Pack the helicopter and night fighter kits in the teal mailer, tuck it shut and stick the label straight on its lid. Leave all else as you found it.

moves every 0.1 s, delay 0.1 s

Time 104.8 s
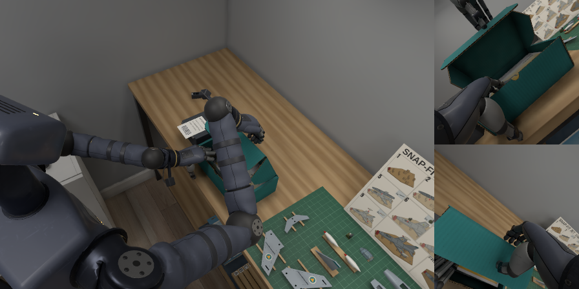C550 R521697419499600499585501553050t515514624i521579626m504579625r487580621l472582609e518691340 L490743424541590516416544467096t515512623i521393624m506391625r487394622l472397603e371706425

Li500503501m496511502
Rt500502500
Lm496512502
Rt500502501
Li499503501
Lm498512502
hold
Lm499512502
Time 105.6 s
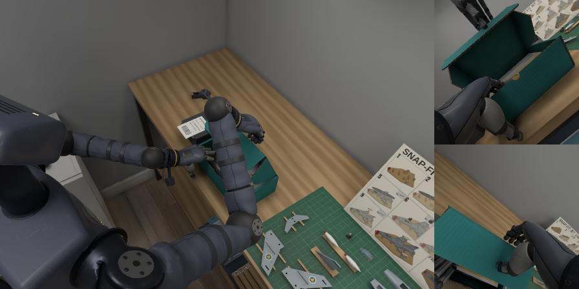C550 R521697419499600499585501553050t515514625i521579626m504579625r487580621l472582609e518691340 L490743425541590516416544467096t515512623i521394624m503393625r487394622l472397603e371705425

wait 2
Rt500503499 Li500503500
Li501494497m500490497r499488496l498496498
Li502494498m500488497r498488496l497497498
Li503492496m500488496r498488495l496497498
Rt500502500 Li504495497m500488495r498489494l497497498
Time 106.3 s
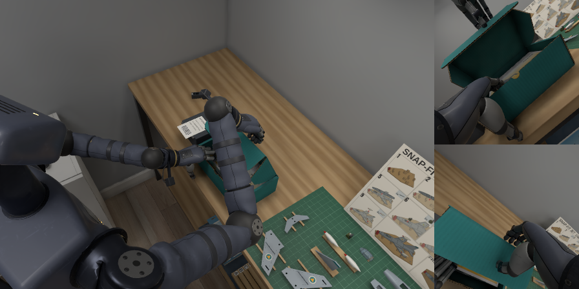C550 R521697419499600499585501553050t515515624i521579626m504579625r487580621l472582609e518691340 L490744425540590516416543467096t515512623i522389622m503385623r486384619l471394601e371706425

Rt501502500 Li504495498m500488495r499489494l497494496
Lm500488494r499489493l498494496
Li500495497m500492496r499490492
Li498495497m500495498r499491493l499497497
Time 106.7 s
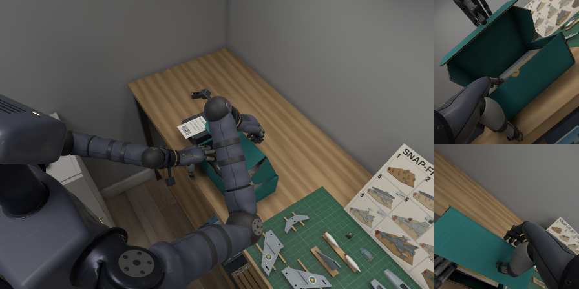C550 R521698420499600499585501553050t514514624i521579626m504579625r487580621l472582609e518691340 L490745425539591516416542466096t515512623i526382619m503370617r485371612l467389598e371705425

Rt501502500 Li498495497m500497499r499494495l499497497
Li499494496m501497499l499497497
Li500495496m501497499l499497497
Li500494496m501497499
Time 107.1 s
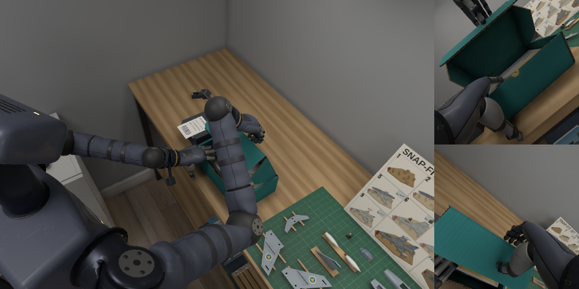C550 R521698420499600499585501553050t515514624i521579626m504579625r487580621l472582609e518691340 L490745425539591516416542466096t516512623i525376615m503364614r483362604l466387597e371705425

Li500493494m500497498l499497497
Rt501502500 L501500500500500501500i500493494m500496498
L501498497499499503500
L502496494497498505500m500497499
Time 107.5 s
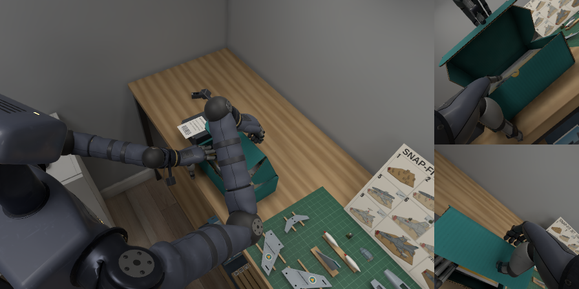C550 R521698420499600499585501553050t515514624i521579626m504579625r487580621l472582609e518691340 L490745425538591516416541466096t516512623i524370610m504360612r483362604l466387596e372705425

Rt502502501 L504494491496498508500m500497498
L504493490496498509500i501496496m500497498e519489508
L503494491497499509500l499497497
L502497493497499507500
